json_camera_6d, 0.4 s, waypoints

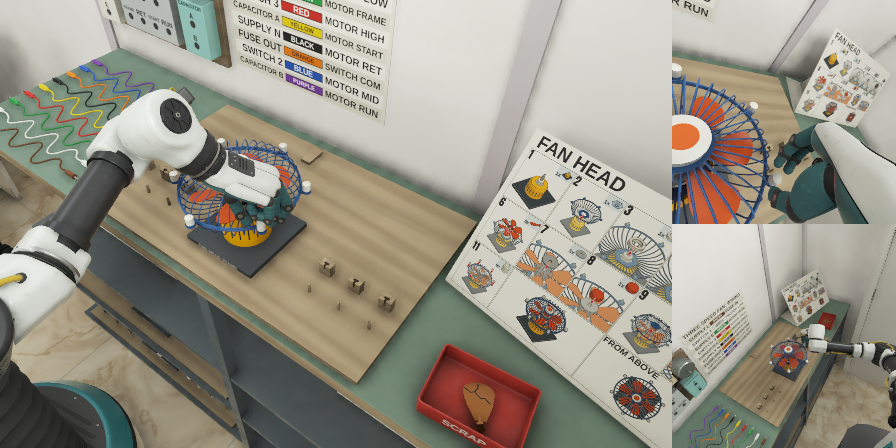R -120 -10 792, -1 69 73, 99 -10 12, 22, tips 15 29 124, 24 65 125, 6 65 125, -10 41 64, -22 40 58. Base. Camera 731, 1 -69 -72
{"arm": {"position": [-0.120, -0.010, 0.792], "rotation": [-0.156, -0.719, 0.678, 0.988, -0.104, 0.117], "gripper": 0.022, "thumb": [0.015, 0.029, 0.124], "index": [0.024, 0.065, 0.125], "middle": [0.006, 0.065, 0.125], "ring": [-0.010, 0.041, 0.064], "little": [-0.022, 0.040, 0.058]}, "base": [0.000, 0.000, 0.000]}

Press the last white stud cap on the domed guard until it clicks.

{"arm": {"position": [-0.114, -0.015, 0.787], "rotation": [-0.156, -0.718, 0.678, 0.988, -0.104, 0.117], "gripper": 0.022, "thumb": [0.015, 0.028, 0.124], "index": [0.024, 0.066, 0.125], "middle": [0.007, 0.065, 0.125], "ring": [-0.010, 0.040, 0.065], "little": [-0.021, 0.040, 0.059]}, "base": [0.000, 0.000, 0.001]}
